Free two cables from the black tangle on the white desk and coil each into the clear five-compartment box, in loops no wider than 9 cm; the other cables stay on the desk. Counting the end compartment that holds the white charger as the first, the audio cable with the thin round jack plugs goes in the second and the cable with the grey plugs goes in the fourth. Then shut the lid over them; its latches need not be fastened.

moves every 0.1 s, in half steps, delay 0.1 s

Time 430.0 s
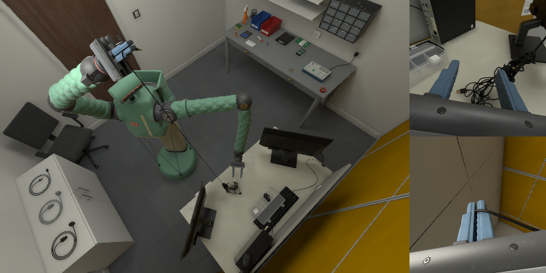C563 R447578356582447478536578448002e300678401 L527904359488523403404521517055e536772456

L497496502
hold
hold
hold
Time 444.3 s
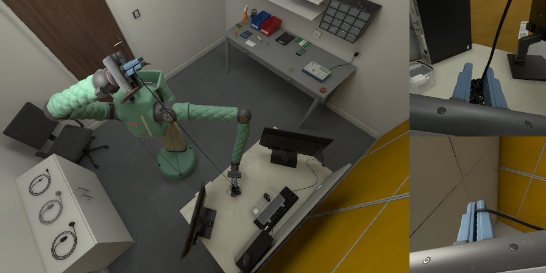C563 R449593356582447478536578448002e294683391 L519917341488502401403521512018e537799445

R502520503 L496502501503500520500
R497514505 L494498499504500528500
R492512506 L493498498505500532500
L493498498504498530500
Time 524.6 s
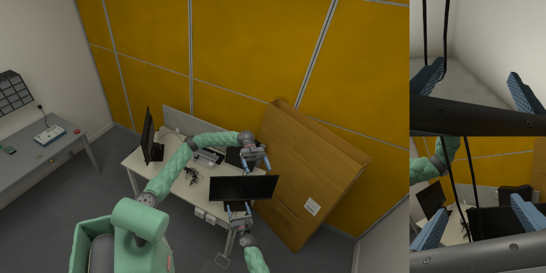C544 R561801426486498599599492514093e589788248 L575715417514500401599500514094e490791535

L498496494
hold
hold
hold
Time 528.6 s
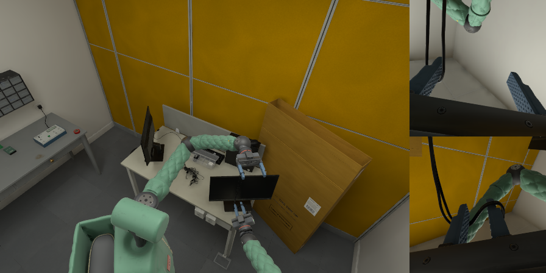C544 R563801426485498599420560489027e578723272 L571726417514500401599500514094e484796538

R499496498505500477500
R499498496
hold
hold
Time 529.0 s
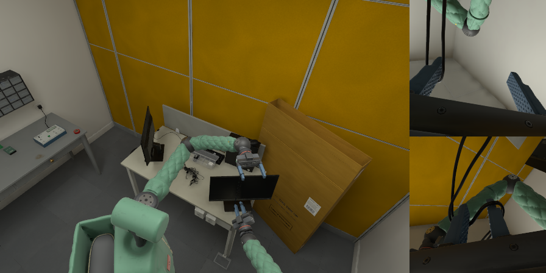C544 R563801426485498599427567490027e578723273 L571727416514500401599500514094e484796538

hold
hold
hold
hold
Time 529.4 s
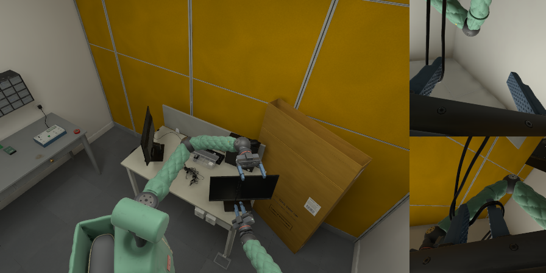C544 R563801427485498599427567490027e578723273 L571726417514500401599500514094e484797538

hold
hold
hold
hold
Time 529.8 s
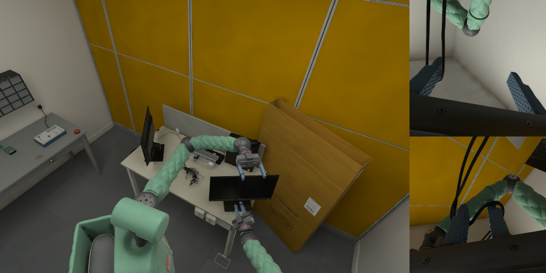C544 R563801427485498599427567490027e578723273 L571726417514500401599500514094e484797538

hold
hold
hold
hold
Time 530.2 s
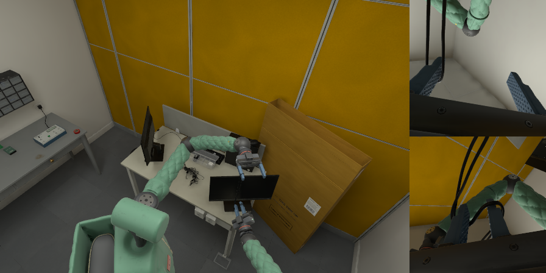C544 R563801427485498599427567490027e578723273 L571726417514500401599500514094e484797538

hold
hold
hold
hold
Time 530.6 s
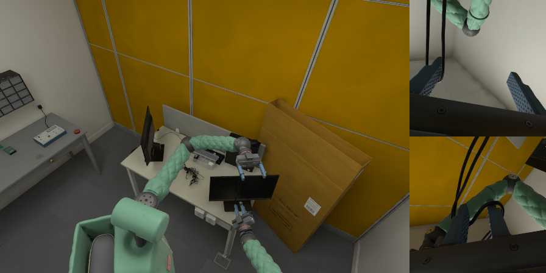C544 R563801427485498599427567490027e578723273 L571726417514500401599500514094e484797538

hold
hold
hold
hold
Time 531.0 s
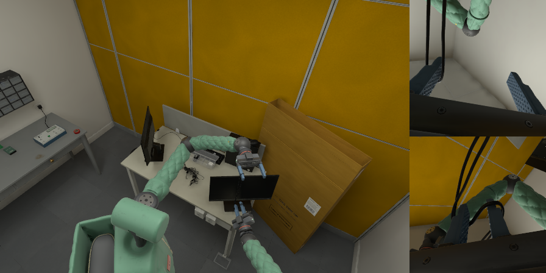C544 R563801427485498599427567490027e578723273 L571726417514500401599500514094e484797538

hold
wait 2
R495496498507496459500e525556474 L496508495
R494496496514492421500e543610442 L495520493
R497498492519490406500e542616445 L499522492
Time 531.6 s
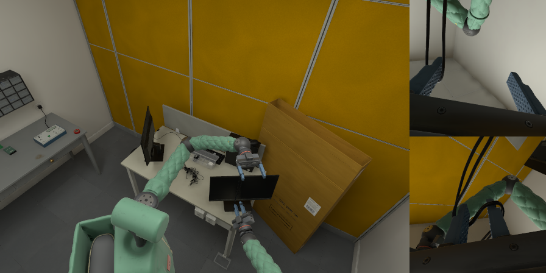C544 R562800427483498598442581491027e582733266 L571728417514500401599500514094e484798538

R499498492522488407500e523560481 L502518493
R494498496523490405500e509518507 L497516497
R490496502526492406500 L492512503
R490496502526496408500e506510511 L492512501
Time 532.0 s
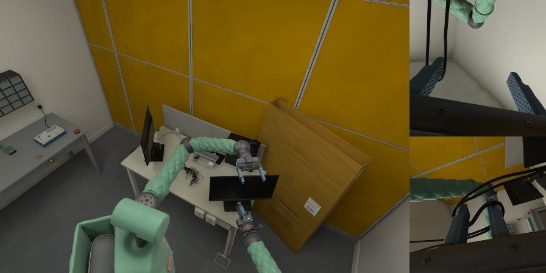C544 R563801426475498597499600502027e584740263 L572732416514500401599500514094e482799538

R495498498526500408500e506512504 L497516497
R500498494527502410500 L499518492
R502498493529502409500e509524501 L499520492
R501496496528502407500 L500522494
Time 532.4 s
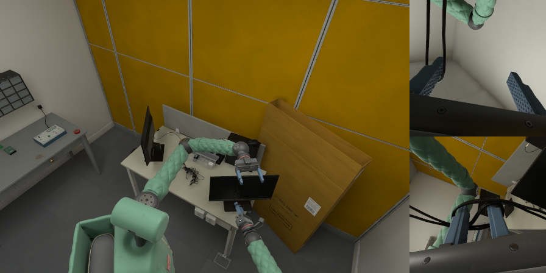C544 R561801427472498596563575519027e585743261 L571736417514500401599500514094e481802539

R497498499525502410500e509522501 L499522496
R496498499522502426500 L497520499
R495496498516500445500e506514506 L496512499
R497498497515500452500 L497510497
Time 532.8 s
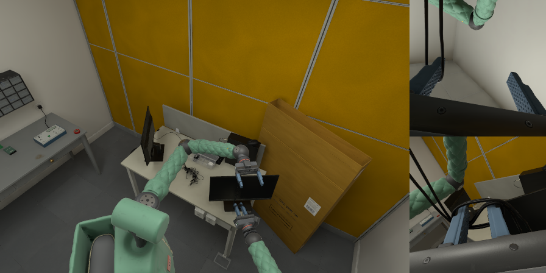C544 R562801426472498596595514528027e586748259 L571742416514500401599500514094e479805539

R495496498514500457500e513550489 L496508495
R495498498511500466500e520608474 L498508494
R500498494508500474500e518622468 L500504494
R502498493507502478500e512596481 L500504494
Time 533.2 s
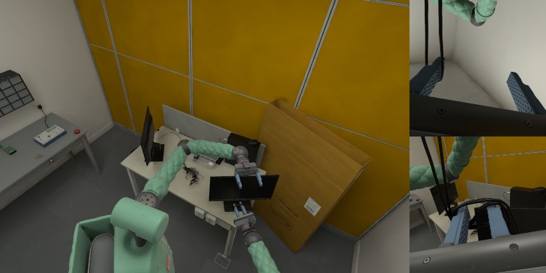C544 R561801427471498596595484528027e589767252 L571744416514500401599500514094e478806539

R499496496508502480500e508564497 L497502497
R494498500508500480500e506548500 L494502500
R494498500507500478500e504538505 L494502500
R496496499507500478500e503530503 L497502497
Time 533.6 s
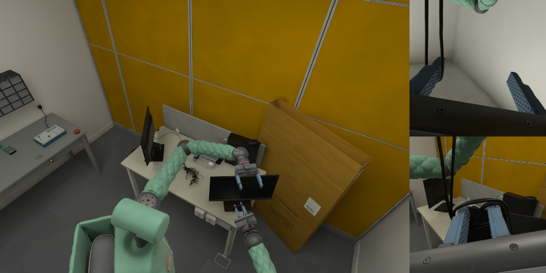C544 R562801426472498596591468526027e590781250 L571746416514500401599500514094e477807540

R497498497507500478500 L501504496
R499498496509500473500 L500506494
R497498497515502452500 L498512494
R497496497521502429500 L499518496
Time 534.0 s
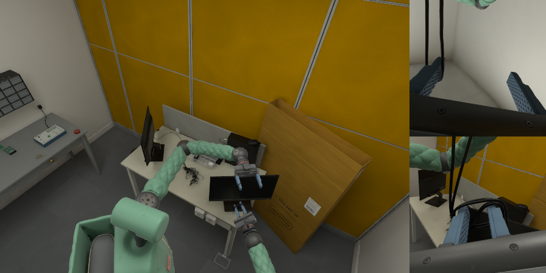C544 R562801426472498596583449523027e590789249 L571747416514500401599500514094e477807540

R497498497525502415500 L499520496
R497496497528502411500 L497520497
R497498497528502411500 L497520497
R499498496526502412500 L497516497
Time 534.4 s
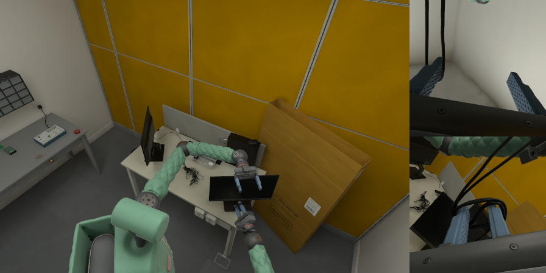C544 R562800426472498596544411511027e589798248 L571752416514500401599500514094e476809540

R499496496526502412500 L497514497
R499498496526500412500 L499514496
R499498496519500434500 L498508494
R499498496509502471500 L498502494
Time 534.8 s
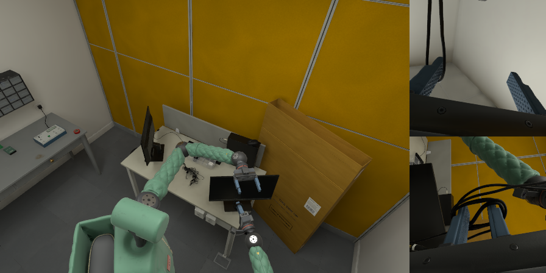C544 R562801426472498596474404491027e588807248 L571756416514500401599500514094e474812540

R497496497
R497496497502500499500
hold
hold
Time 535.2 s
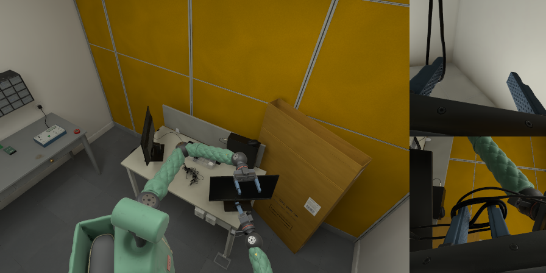C544 R562801426472498596468406489027e588809248 L571756416514500401599500514094e474812540

hold
hold
R497496499
hold
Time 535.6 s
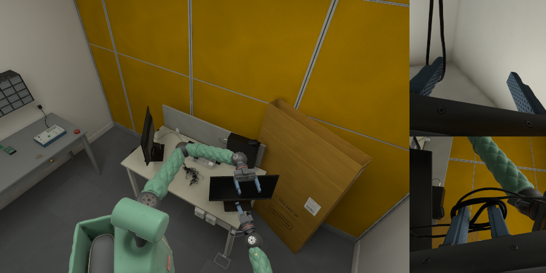C544 R562801426472498596468406488027e588809248 L571756416514500401599500514094e474812540

L497496497
hold
hold
hold
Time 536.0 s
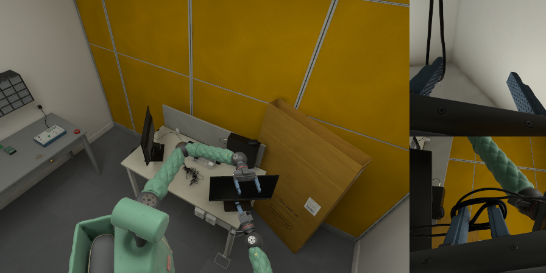C544 R562801426472498596468406488027e588809248 L571756416514500401599500514094e474812540

hold
hold
hold
hold
hold
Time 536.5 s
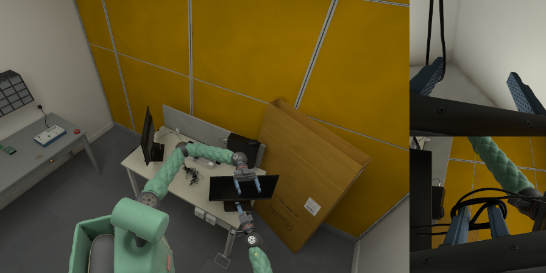C544 R562801426472498596468406488027e588809248 L571756416514500401599500514094e474812540

hold
R497496499509504467500 L499512496499500515503
R499496498518508432500 L501526496496500529504
R499498498521510418500 L501534497495500534500
R499498498520510420500 L499534498495500534500
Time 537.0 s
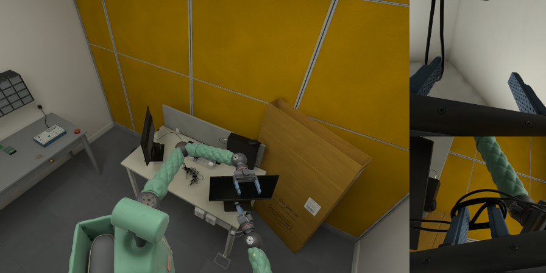C544 R562800427474498597447417484027e588809248 L571759416514500401598510514098e473812540

R497496497514508444500 L499524498498500524500
R495494498508504469500 L499512496498500513500
R493496498504502482500 L499504496498500507500
R493498498503502484500 L499506496498500507503
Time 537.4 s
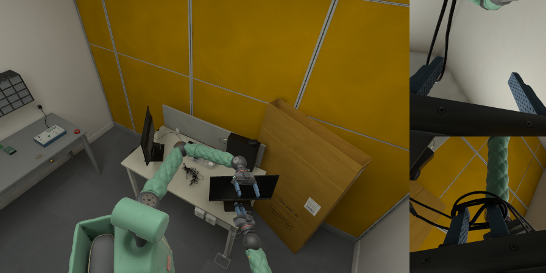C544 R562800427478498598416449480027e588805248 L571765416514500401595529513097e470812541

R492494501502502482500 L499504496500500506503
R490496502503502484500 L499504496500500506500
R490496502505502483500 L499504496498500507500
R492498501503502484500e506458511 L499506496499500509500
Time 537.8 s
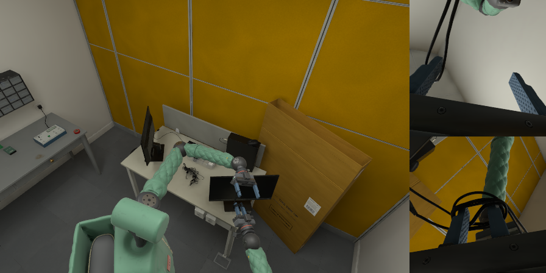C544 R562800427479498598410460480027e589796248 L572767416514500401593533513100e470812541

R492498501502504482500e507404519 L499506496501500508500e503496501
R491496499504504482500e503380526 L499504498500500506500
R490498502503502484500e499374532 L497502499498500507500
R494496500502502482500e492376543 L497502497
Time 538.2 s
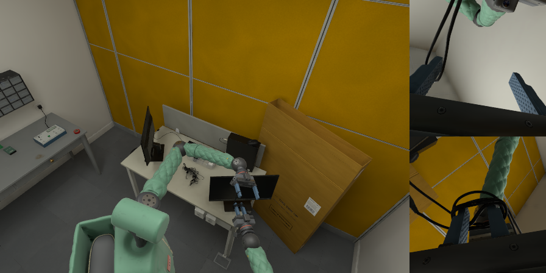C544 R562800427481497598406471481027e589770252 L572769416513500401592538512100e469811542

R497498497502502487500e484364550 L499502496499498504500
R495498498502502487500e477354566 L499502496500498506500
R499498496502502487500e466350578 L499504496500500506500
R497498497502502487500e459354591 L499502496498500507500
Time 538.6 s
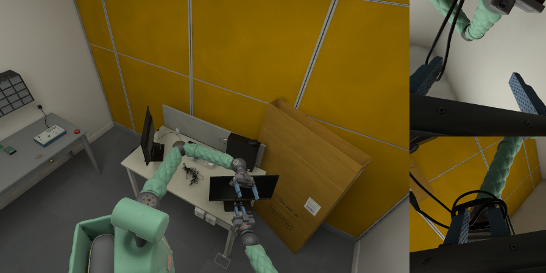C544 R562801427482498598403481482026e584738264 L572770417514500401590542513100e468811542

R497498497502502487500e449358606 L499502496498500507500
R499498498502502487500e441368615 L499502496500500506500
R499498498500502489500e439390615 L499502496500500506500
R499498498500502489500e439408613 L499502496500500506500
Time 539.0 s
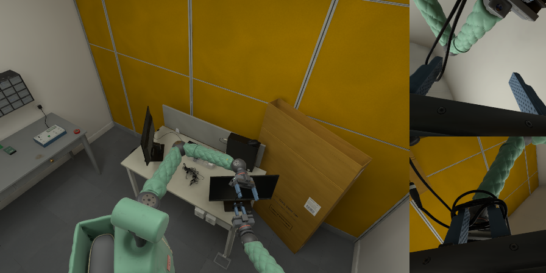C544 R562801427483498599402490483026e574715280 L572771417514500401588545512100e468811542

R501496496501502491500e452438592 L499502496499500504500
R501496496502502493500 L501502496498500505500
L500502494498500507500
L501502491
